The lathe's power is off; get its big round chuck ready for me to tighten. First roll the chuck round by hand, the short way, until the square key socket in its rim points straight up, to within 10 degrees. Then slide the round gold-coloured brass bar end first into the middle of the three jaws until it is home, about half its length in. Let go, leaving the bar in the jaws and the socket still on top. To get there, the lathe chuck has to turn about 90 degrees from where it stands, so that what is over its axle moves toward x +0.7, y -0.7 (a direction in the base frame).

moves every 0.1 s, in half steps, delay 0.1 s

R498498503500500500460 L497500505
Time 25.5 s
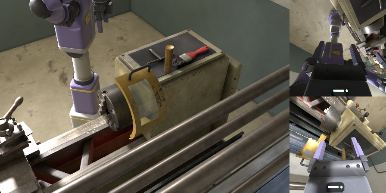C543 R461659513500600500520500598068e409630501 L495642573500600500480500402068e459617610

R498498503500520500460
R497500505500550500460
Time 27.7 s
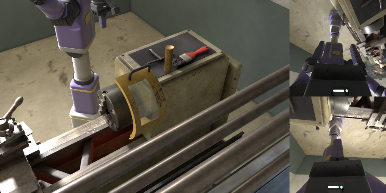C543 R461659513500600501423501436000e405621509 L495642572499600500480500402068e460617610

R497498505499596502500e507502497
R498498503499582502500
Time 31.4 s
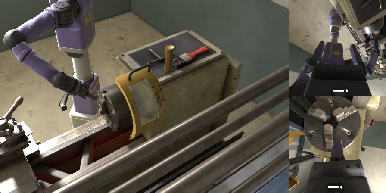C543 R450733490566572521447525581000e377666501 L495642572499600500480500402068e460618610

R509498496
R505494491
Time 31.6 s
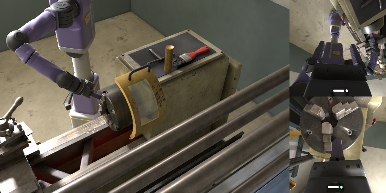C543 R453734491566572521447526581000e380666499 L495642573499600500480500402068e460617610

R506492490e507508497
R510490487
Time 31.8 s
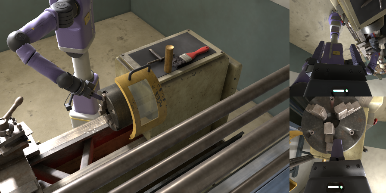C543 R454733490566572521447526581000e380666499 L495642573499600500480500402068e460617610

R515488479
R521486468
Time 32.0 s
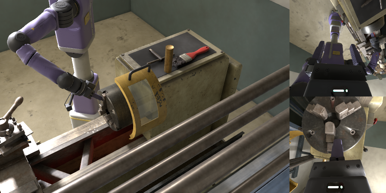C543 R454733490565572522446524581000e381667499 L495642573500600500480500402068e460618610

R525488462
R526492460
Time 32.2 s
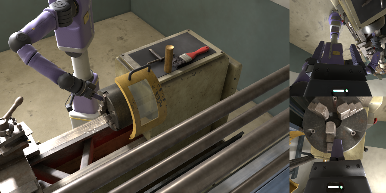C543 R455733489565573523445523580000e383667497 L494642574500600500480500402068e460618610

R525498462 L506502494
R523504465
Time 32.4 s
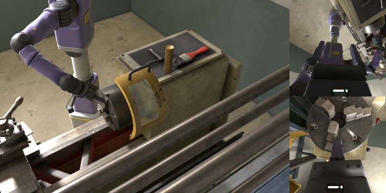C543 R457733485565573523445524580000e387668496 L494642573500600500480500402068e460618610

R521508468
R519512472
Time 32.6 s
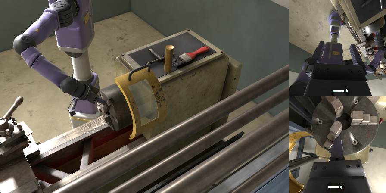C543 R459733482565572522446524580000e388669495 L494642573500600500480500402068e460618610

R517516475
R515520479
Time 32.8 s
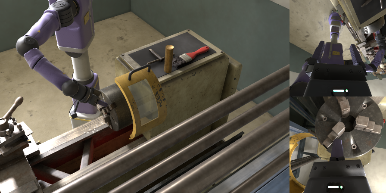C543 R461735479566572522446525581000e392670494 L494642573500600500480500402068e460618610

R512520479
R511524481
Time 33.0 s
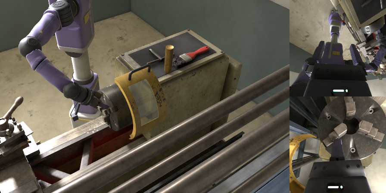C543 R462736478566572522446525581000e393670493 L494642573500600500480500402068e460618610

R509524485
R508522486
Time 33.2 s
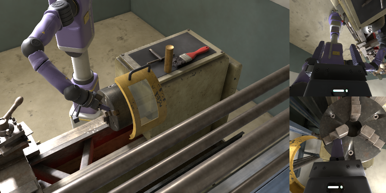C543 R463738476567571521447526581000e397671492 L494642574500600500480500402068e460618610

R506520490
R505518491
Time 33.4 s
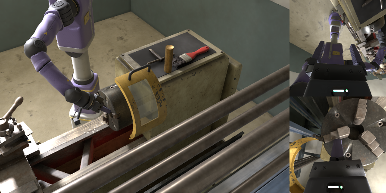C543 R464740475567571522447526581000e399671492 L495642573500600500480500402068e460618610

R504516493
R503512495
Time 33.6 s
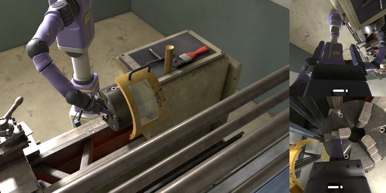C543 R464741474567571522447526581000e401671491 L494642573500600500480500402068e460618610

R503510495
hold
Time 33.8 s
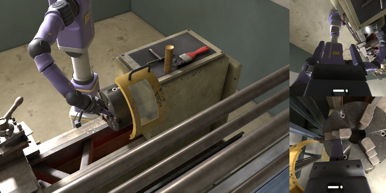C543 R464742474567571522447525581000e402670491 L494642573500600500480500402068e460618610

R502508497
hold
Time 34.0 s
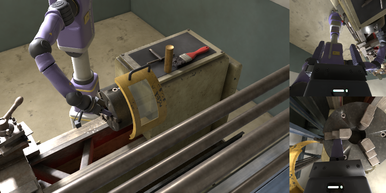C543 R464742474567571522447525581000e402670491 L494642574500600500480500402068e460618610

hold
R487494490
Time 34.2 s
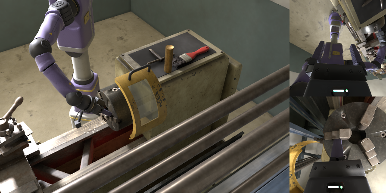C543 R464742474567571522447526581000e402670491 L494642574500600500480500402068e460618610

R471482482496500500500
R457478479486492501500e456494511
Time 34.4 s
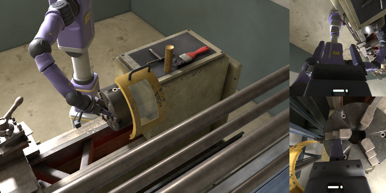C543 R463741472566572521447526581000e398671492 L495643573499600500480500402068e460618610

R448476482474486501500e462486510
R457464498469482500500
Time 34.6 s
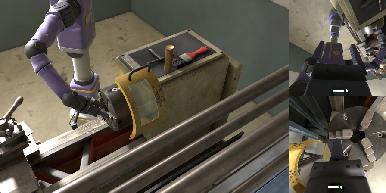C543 R460740469566573520445529578000e395671493 L496643571499600501480501402068e460618610

R472454509468480499500
R483450513468480499500
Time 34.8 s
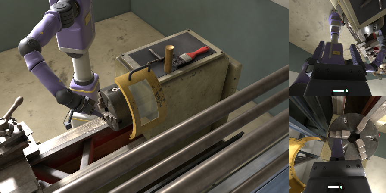C543 R455736468564575515440538570000e390668494 L495642572499600501480500402068e459617611

R489448514469480500500
R493446515469482500500
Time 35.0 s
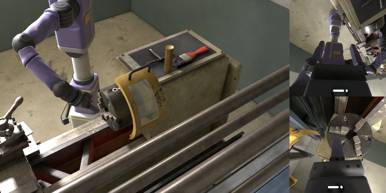C543 R452729470563577510433548557000e383664497 L495642573499600500480500402068e460617611

R497444517471482499540
R503446523471480499540
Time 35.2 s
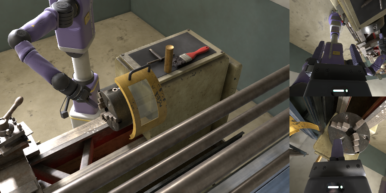C543 R452723471562578505430554547000e380661500 L495642572499600501480500402068e460617611

R510450530469480500540e486478512
R518454532469480500540
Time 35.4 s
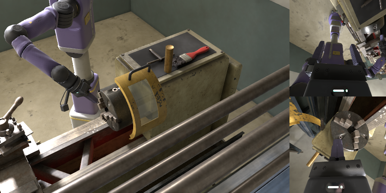C543 R452718473562578501427558535013e378657501 L495642572499600501480500402068e460617611

R525458532471482499540
R532460533471482499533
